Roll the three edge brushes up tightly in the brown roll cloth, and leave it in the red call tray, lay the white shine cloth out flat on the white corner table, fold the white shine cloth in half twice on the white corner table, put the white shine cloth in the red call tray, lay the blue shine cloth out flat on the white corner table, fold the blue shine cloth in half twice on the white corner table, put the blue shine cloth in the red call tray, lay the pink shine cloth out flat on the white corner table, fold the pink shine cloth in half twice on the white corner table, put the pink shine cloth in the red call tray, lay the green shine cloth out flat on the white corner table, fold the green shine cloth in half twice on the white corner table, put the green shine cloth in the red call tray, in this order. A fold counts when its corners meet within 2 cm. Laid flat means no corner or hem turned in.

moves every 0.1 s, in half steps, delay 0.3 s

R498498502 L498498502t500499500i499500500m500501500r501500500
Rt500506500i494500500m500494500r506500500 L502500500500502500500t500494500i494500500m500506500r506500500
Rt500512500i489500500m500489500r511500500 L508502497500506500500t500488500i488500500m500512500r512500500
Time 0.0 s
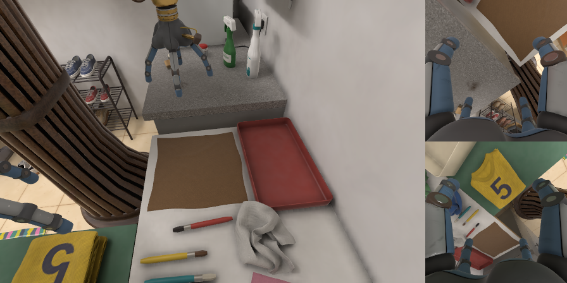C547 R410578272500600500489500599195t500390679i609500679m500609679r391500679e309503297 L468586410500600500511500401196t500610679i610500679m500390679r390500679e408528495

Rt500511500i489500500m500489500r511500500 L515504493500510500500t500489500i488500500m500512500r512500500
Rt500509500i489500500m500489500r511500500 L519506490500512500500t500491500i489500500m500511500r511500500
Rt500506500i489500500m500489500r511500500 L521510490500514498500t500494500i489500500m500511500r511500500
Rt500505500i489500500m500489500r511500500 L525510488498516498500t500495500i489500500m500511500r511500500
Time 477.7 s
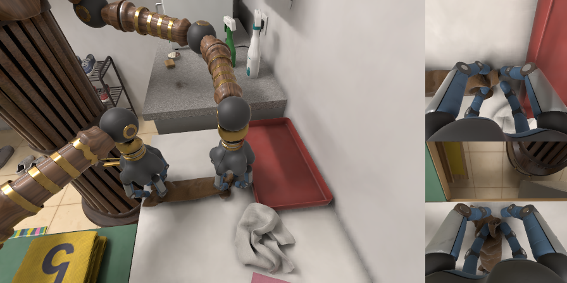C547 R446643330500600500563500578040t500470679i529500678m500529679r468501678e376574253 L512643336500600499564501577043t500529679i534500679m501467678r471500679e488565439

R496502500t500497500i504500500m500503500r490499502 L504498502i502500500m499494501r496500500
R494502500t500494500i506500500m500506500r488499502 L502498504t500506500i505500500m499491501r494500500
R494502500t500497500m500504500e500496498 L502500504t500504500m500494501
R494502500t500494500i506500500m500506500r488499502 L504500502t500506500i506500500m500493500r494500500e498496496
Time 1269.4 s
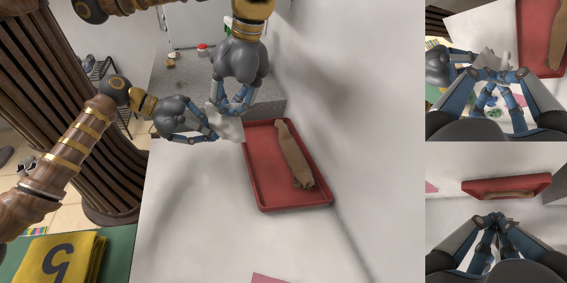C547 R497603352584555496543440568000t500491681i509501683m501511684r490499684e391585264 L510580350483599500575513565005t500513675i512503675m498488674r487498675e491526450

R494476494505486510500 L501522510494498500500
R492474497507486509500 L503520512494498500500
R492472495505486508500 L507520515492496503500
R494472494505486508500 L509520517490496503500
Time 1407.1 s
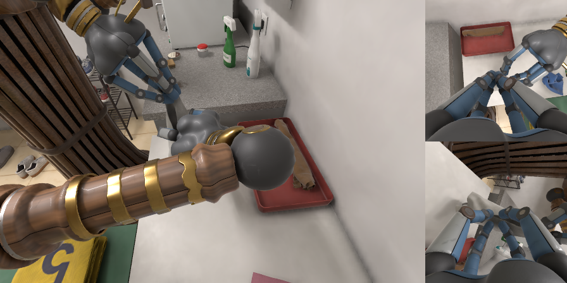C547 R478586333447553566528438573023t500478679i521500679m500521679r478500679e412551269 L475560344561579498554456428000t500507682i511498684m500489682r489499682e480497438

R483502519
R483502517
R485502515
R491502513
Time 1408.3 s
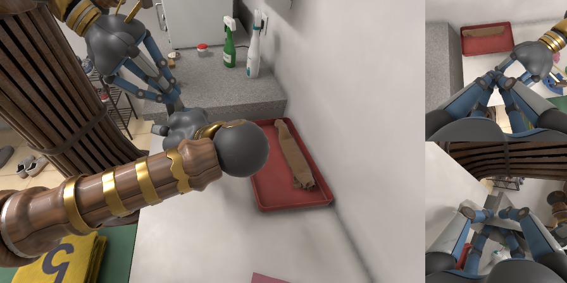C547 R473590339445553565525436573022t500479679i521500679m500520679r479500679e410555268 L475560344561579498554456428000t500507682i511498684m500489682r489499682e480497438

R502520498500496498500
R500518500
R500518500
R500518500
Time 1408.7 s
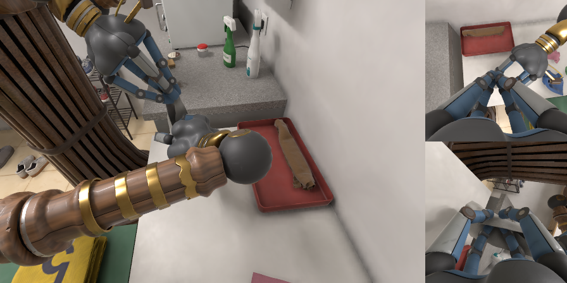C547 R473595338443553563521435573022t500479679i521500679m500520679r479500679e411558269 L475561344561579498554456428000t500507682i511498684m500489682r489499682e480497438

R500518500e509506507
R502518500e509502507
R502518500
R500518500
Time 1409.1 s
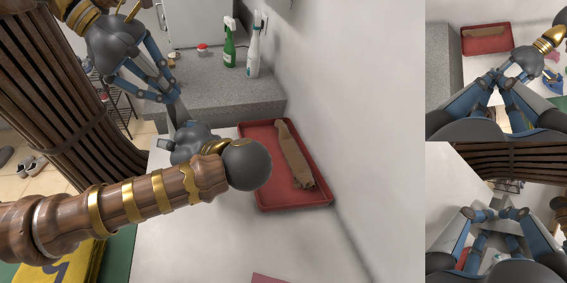C547 R473600337443553563521435573022t500479679i521500679m500520679r479500679e411561270 L475560344561579498554456428000t500507682i511498684m500489682r489499682e480497438

R502518498
R502518498
R502516498
R504516498
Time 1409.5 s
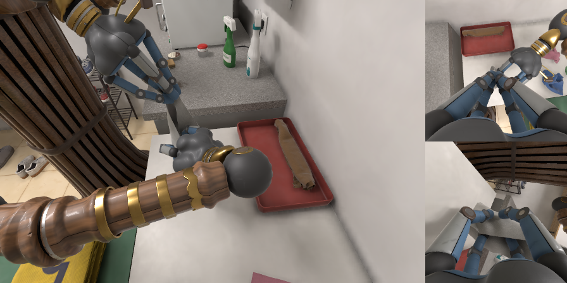C547 R474604336443553563521435573022t500479679i521500679m500520679r479500679e412562271 L475560344561579498554456428000t500507682i511498684m500489682r489499682e480497438

R504516496
R504516496
R504514498
R502510500
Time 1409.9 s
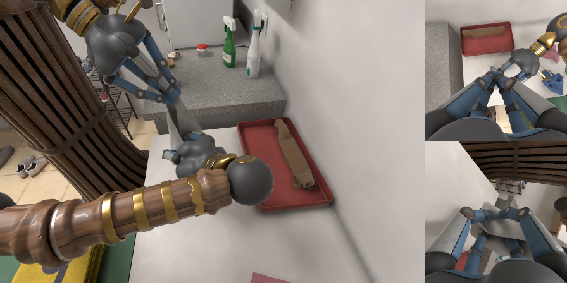C547 R475608335443553563521435573022t500479679i521500679m500520679r479500679e412564272 L475561344561579498554456428000t500507682i511498684m500489682r489499682e480497438

R500506500
Re508494505
hold
hold
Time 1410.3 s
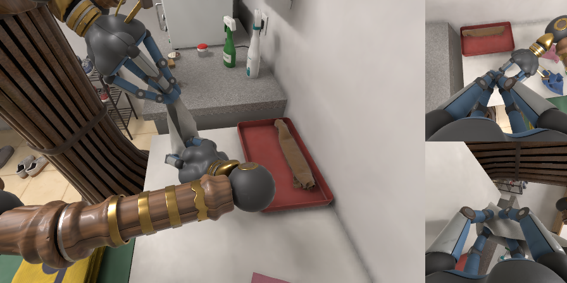C547 R476611334443553563521435573022t500479679i521500679m500520679r479500679e413566273 L475561344561579498554456428000t500507682i511498684m500489682r489499682e480497438

hold
hold
hold
hold
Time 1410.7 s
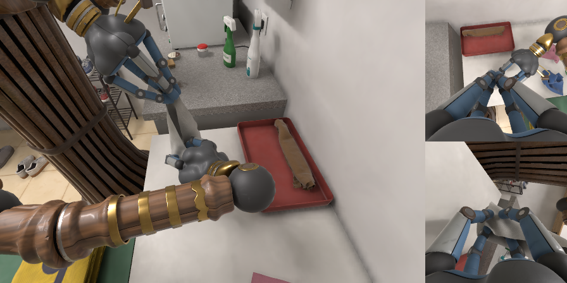C547 R476611334443553563521435573022t500479679i521500679m500520679r479500679e413565272 L475561344561579498554456428000t500507682i511498684m500489682r489499682e480497438

hold
hold
hold
hold
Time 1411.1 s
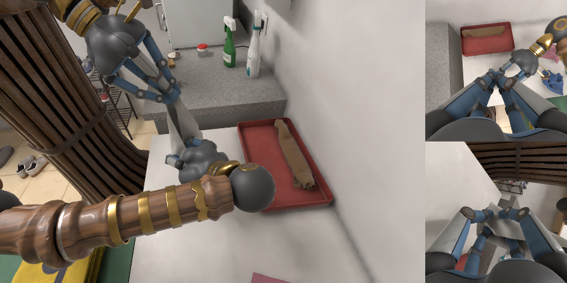C547 R476611334443553563521435573022t500479679i521500679m500520679r479500679e413565272 L475561344561579498554456428000t500507682i511498684m500489682r489499682e480497438

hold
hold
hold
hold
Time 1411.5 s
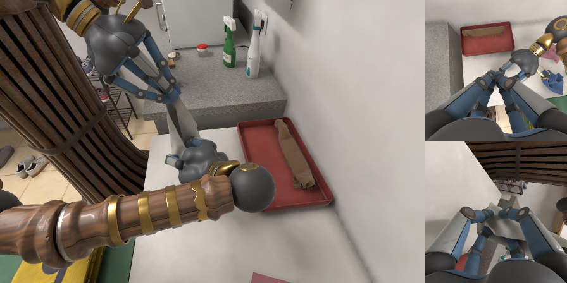C547 R476611334443553563521435573022t500479679i521500679m500520679r479500679e413565272 L475561344561579498554456428000t500507682i511498684m500489682r489499682e480497438

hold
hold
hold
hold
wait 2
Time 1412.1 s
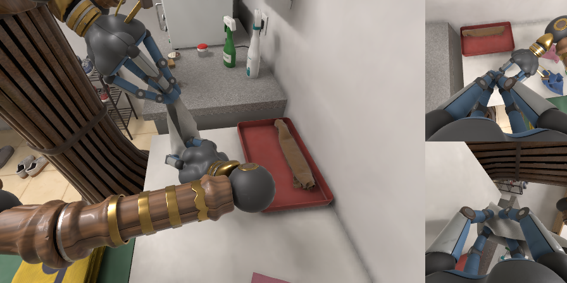C547 R476611334443553563521435573022t500479679i521500679m500520679r479500679e413565272 L475561344561579498554456428000t500507682i511498684m500489682r489499682e480497438

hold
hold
Rt500501500i499500500m500499500r501500500
Rt500505500i495500500m500495500r505500500
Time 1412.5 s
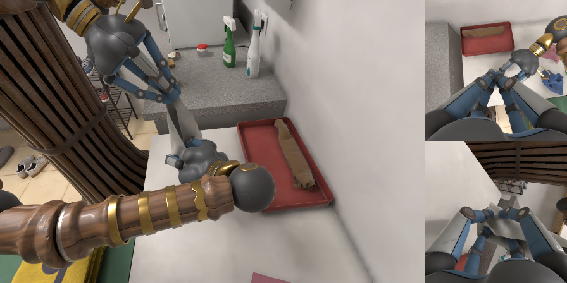C547 R476611334443553563521435573021t500479679i520500679m500520679r479500679e413565272 L475561344561579498554456428000t500507682i511498684m500489682r489499682e480497438

R500498502
Rt500505500i495500500m500495500r505500500
Rt500505500i495500500m500495500r506500500
Rt500505500i495500500m500495500r506500500
Rt500505500i495500500m500494500r506500500
Rt500506499i494500499m500494499r508499498
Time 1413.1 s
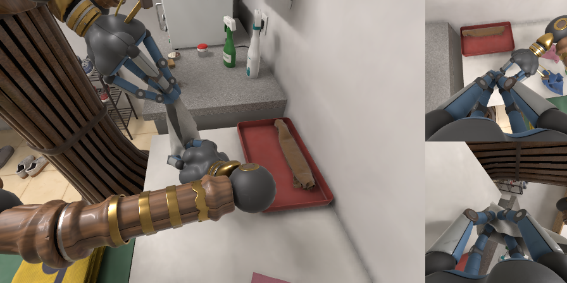C547 R476611334443553563521435573010t500486679i515500679m500515679r485500679e413565272 L475561344561579498554456428000t500507682i511498684m500489682r489499682e480497438

Rt500507499i493500499m501493499r509499499
Rt500508498i491500500m501491500r504499497
Rt500504498i490500500m501490500
Rt500507496i492501495m501489497r511498496
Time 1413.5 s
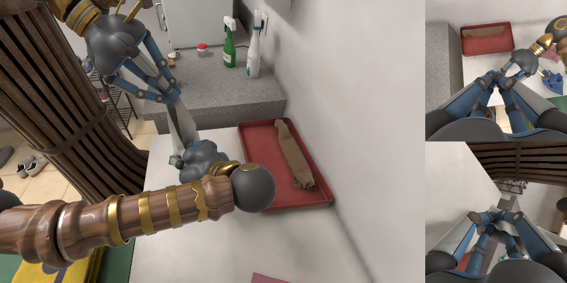C547 R476611334443553563521435573005t500488681i513500681m499512681r486501682e413565272 L475561344561579498554456428000t500507682i511498684m500489682r489499682e480497438

Rt500514492i480501486m501480486r525497490
Rt500521488i469502477m502470477r536498482
Rt500525484i464503473m502466472r541498473
Ri465501475m502466474r541497473
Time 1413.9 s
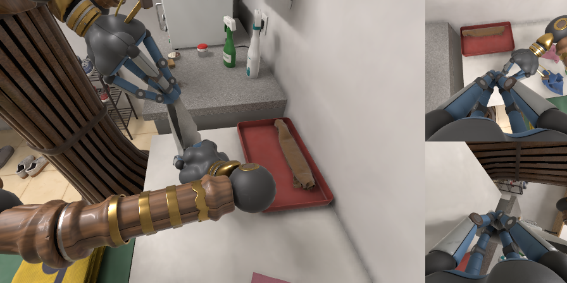C547 R476611334443553563521435573000t500489681i512497683m498509683r485502683e413565272 L475561344561579498554456428000t500507682i511498684m500489682r489499682e480497438

hold
R500496502r540496473
R500496500
hold
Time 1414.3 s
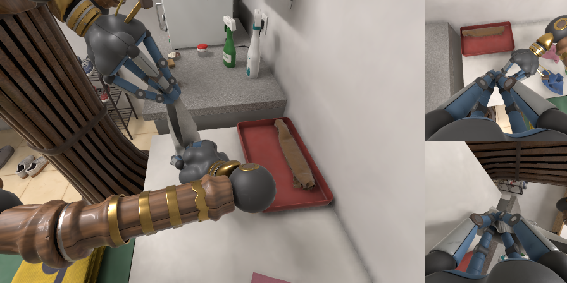C547 R476611334443553563521435573000t500492680i511500681m498511681r487504684e413565272 L475561344561579498554456428000t500507682i511498684m500489682r489499682e480497438

R500498502
R500496502
hold
hold
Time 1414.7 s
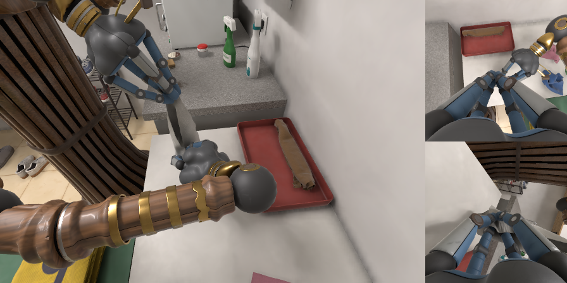C547 R477611333443553563521435573000t500492680i511500681m498511681r487504684e413564273 L475561344561579498554456428000t500507682i511498684m500489682r489499682e480497438

hold
hold
hold
hold
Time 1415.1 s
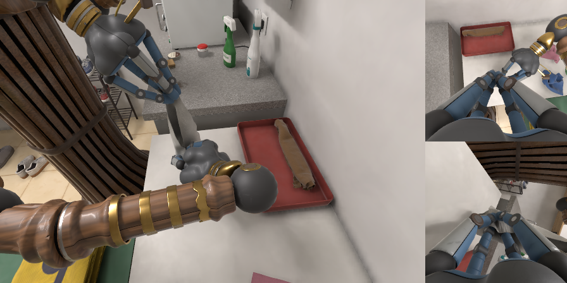C547 R477610333443553563521435573000t500492680i511500681m498511681r487504684e414564273 L475560344561579498554456428000t500507682i511498684m500489682r489499682e480497438

hold
hold
hold
hold
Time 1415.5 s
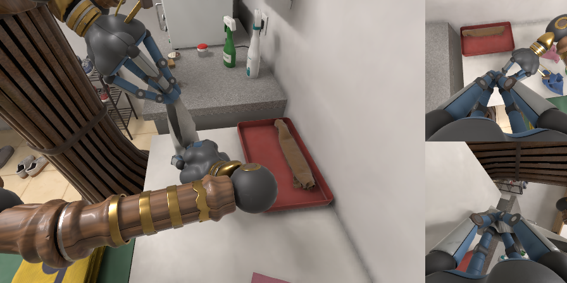C547 R477610333443553563521435573000t500492680i511500681m498511681r487504684e414564273 L475561344561579498554456428000t500507682i511498684m500489682r489499682e480497438

hold
hold
hold
hold
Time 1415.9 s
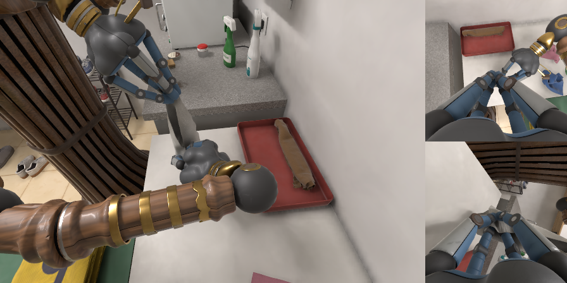C547 R477610333443553563521435573000t500492680i511500681m498511681r487504684e414564273 L475561344561579498554456428000t500507682i511498684m500489682r489499682e480497438

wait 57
Le508522499
Le518546497
Le519554492
Le517554491
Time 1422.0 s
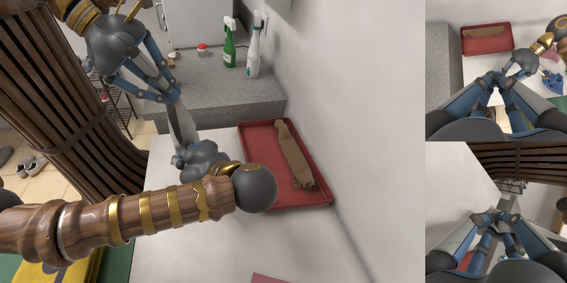C547 R477610333443553563521435573000t500492680i511500681m498511681r487504684e414565273 L475560344561579498554456428000t500507682i511498684m500489682r489499682e480498438

Le515554491
R498498502 Le509538493
hold
hold
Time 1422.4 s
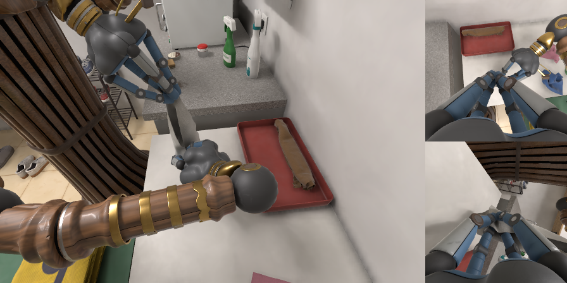C547 R477610333443553563521435573000t500492680i511500681m498511681r487504684e414564273 L475560344561579497554456428000t500507682i511498684m500489682r489499682e484510436

hold
hold
hold
hold
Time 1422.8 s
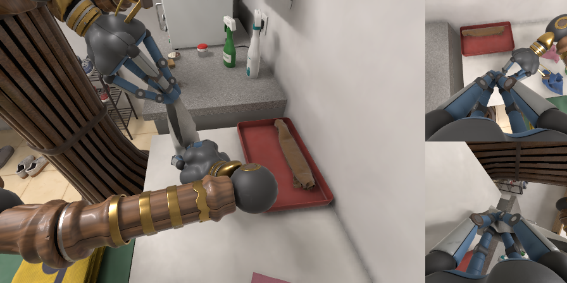C547 R477610333443553563521435573000t500492680i511500681m498511681r487504684e414564273 L475561344561579498554456428000t500507682i511498684m500489682r489499682e484511435

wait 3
R500496498498502498500 L498502506498498500500
R502494494496504496500 L499504508496494502500e501494508
R503492490494506494500 L501506510494490504500e501486514
R503490486493508493500 L499506510492488505500e501486514
R505490482493508493500 L499508512490488505500e501490514
R505490482493510493500 L501510512490486505500e501492514
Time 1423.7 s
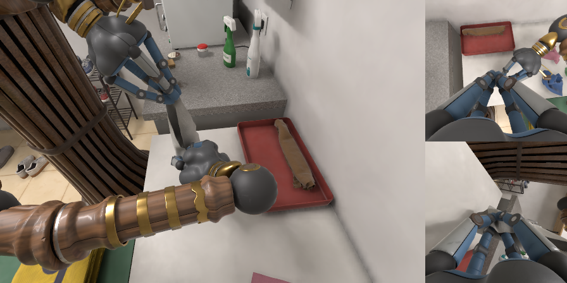C547 R478610332446555563521436574000t500492680i511500681m498511681r487504684e412563271 L475562345561580498557455431000t500507682i511498684m500489682r489499682e484509437

R507488481491510493500 L503512514491484507500e501488516
R506488479491510491500 L501512514491484507500e503496514
R507488483491510489500 L501512516491484507500e507508515
R505488484491512491500 L501514516489484509500e504496520
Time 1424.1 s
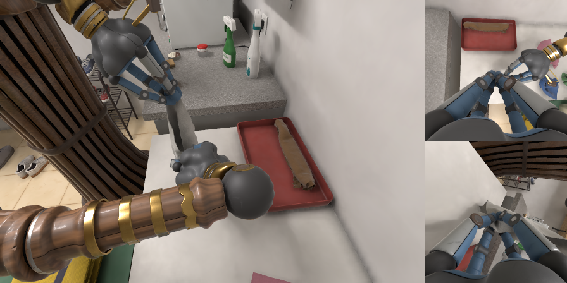C547 R479608328453561564523439576000t500492680i511500681m498511681r487504684e408560267 L476564347558581499565453440000t500507682i511498684m500489682r489499682e484506440

R507486483491512491500 L501512516489482509500e500482522
R507486487491512491500 L501512516489482507500e503496518
R505488492491510491500 L501512516489484507500e507510517
R506490494491510491500 L503512516489484507500e509518515
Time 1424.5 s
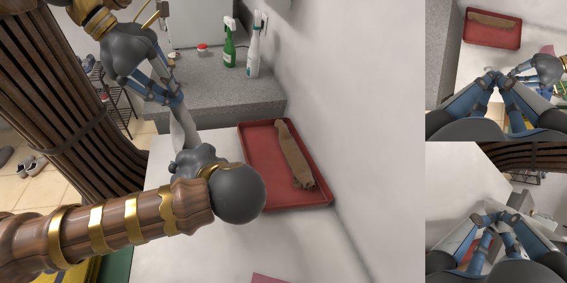C547 R481606323463569563525443578000t500492680i511500681m499511681r487504684e403556263 L476567350553585499574453453000t500507682i511498684m500489682r489499682e484504444

R506490498491512491500 L505514518491482507500
R506488502491512489500 L505516518489482507500
R506486502491512489500 L508516519489482507500
R508486501489512489500 L508516523489480509500
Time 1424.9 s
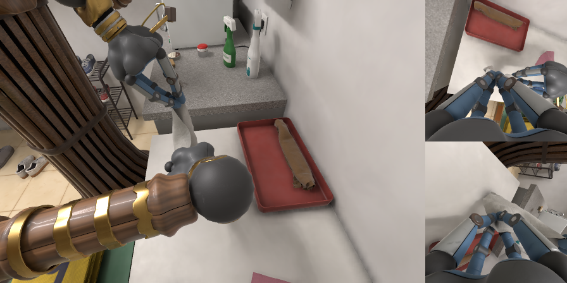C547 R483604321473575560528446579000t500492680i511500681m499511681r487504684e399553260 L477571352549587499582453467000t500507682i511498684m500489682r489499682e486507448

R510486501489512489500e485482491 L510520525487480509500
R510486501491514489500e487478491 L512520523487480507500
R508488503491514489500e485484491 L512518523487480507500
R508488503491512489500 L510516521489480509500
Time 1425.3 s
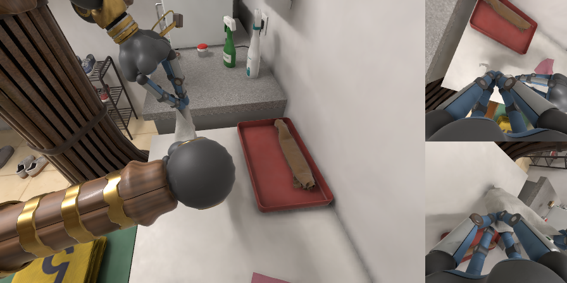C547 R486602320485581556531450581000t500492680i511500681m499511681r487504684e394550257 L478575356544590498589456484000t500507682i511498684m500489682r489499682e489512455

R508488501491510491500 L510516521491482507500
R506490504493508493500 L508514519490486505500
R504492504493508493500 L507510515492488505500
R502494504496506494500 L505506512494492504500
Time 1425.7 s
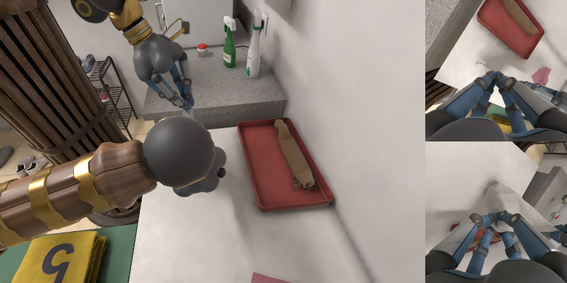C547 R489600320497586551534453581000t500492680i511500681m499511682r487504684e390546255 L481579361539592496592461502000t500507682i511498684m500489682r489499682e491517462

R500496500
hold
L498500502500498500500
hold
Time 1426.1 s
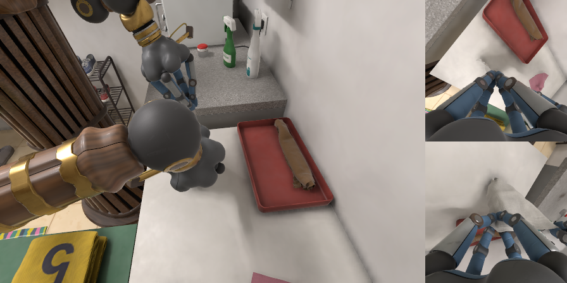C547 R490599320503588548536454581000t500492680i511500681m499511682r487504684e389544254 L483582363537593494593464511000t500507682i511498684m500489682r489499682e492520466

hold
hold
hold
hold
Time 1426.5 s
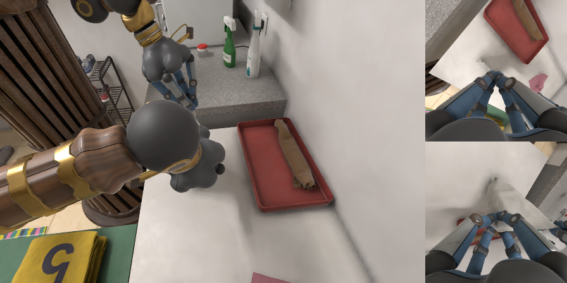C547 R490599320503588548536454581000t500492680i511500681m499511682r487504684e389544254 L483582363537593494593464512000t500507682i511498684m500489682r489499682e492520465

L498498502
hold
Le502512498
Le506538494
Le507554491
Le507558491
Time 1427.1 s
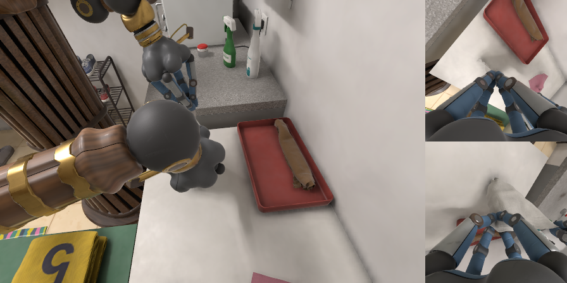C547 R490599320503588548536454581000t500492680i511500681m499511682r487504684e389545254 L483582363537593494593464511000t500507682i511498684m500489682r489499682e492521465

Le505558488
Le503550488
hold
hold
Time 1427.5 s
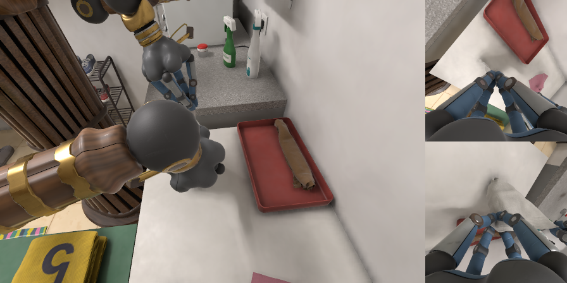C547 R490599320503588548536454581000t500492680i511500681m499511682r487504684e389545254 L483581363536593494593464512000t500507682i511498684m500489682r489499682e493532464

hold
hold
hold
hold
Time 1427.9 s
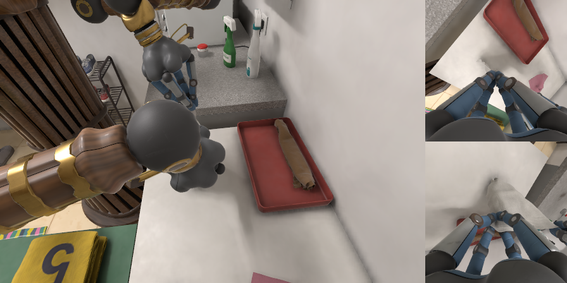C547 R490599320503588548536454581000t500492680i511500681m499511682r487504684e389545254 L483582363537593494593464511000t500507682i511498684m500489682r489499682e494535463

hold
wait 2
R504494504496504498500 L504500506496496498500e501496512
R510488505494508494500 L511500509494490498500e499484516
R513484507493508493500 L515500515492484499500e500474526
